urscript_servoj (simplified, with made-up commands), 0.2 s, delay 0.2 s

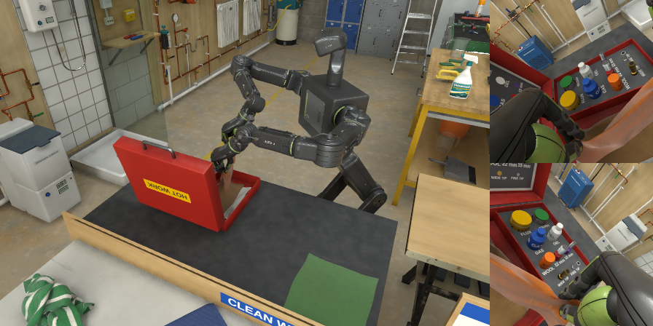R joints 107 22 -104 114 66 -88 115, 464 -48 197, 1 5 -100, 94 -35 -1, 0, tips 14 35 125, 23 50 126, 6 51 125, -10 43 56, -22 42 51. L joints 102 43 -102 97 88 -49 24, 547 120 199, -4 -6 -100, -83 56 0, 0, tips 14 -37 123, 23 -49 125, 6 -51 123, -10 -43 56, -22 -42 51. Torso joints 411. Base. Camera 829 1225 996, -27 -79 -56, -95 31 1
right: servoj([1.8717, 0.3925, -1.8150, 1.9964, 1.1566, -1.5398, 1.9997])
right: rq_move(255)
right: set_thumb([0.014, 0.035, 0.125])
right: set_index([0.023, 0.050, 0.126])
right: set_middle([0.006, 0.051, 0.125])
right: set_ring([-0.010, 0.043, 0.056])
right: set_little([-0.022, 0.042, 0.051])
left: servoj([1.7835, 0.7542, -1.7871, 1.6952, 1.5306, -0.8537, 0.4273])
left: rq_move(255)
left: set_thumb([0.014, -0.037, 0.123])
left: set_index([0.023, -0.049, 0.125])
left: set_middle([0.006, -0.051, 0.123])
left: set_ring([-0.010, -0.043, 0.056])
left: set_little([-0.022, -0.042, 0.051])
set_torso([0.411])
set_base([0.000, 0.000, 0.0000])

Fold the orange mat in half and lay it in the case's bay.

right: servoj([1.8792, 0.5110, -1.8204, 2.0999, 1.1107, -1.4432, 1.8480])
right: set_thumb([0.017, 0.059, 0.116])
right: set_index([0.020, 0.039, 0.121])
right: set_middle([0.005, 0.042, 0.120])
left: servoj([1.8483, 0.7965, -1.8407, 1.9206, 1.3008, -0.9135, 0.8646])
left: set_thumb([0.017, -0.052, 0.118])
left: set_index([0.020, -0.038, 0.121])
left: set_middle([0.006, -0.047, 0.121])
left: set_ring([-0.011, -0.043, 0.056])
left: set_little([-0.022, -0.041, 0.051])
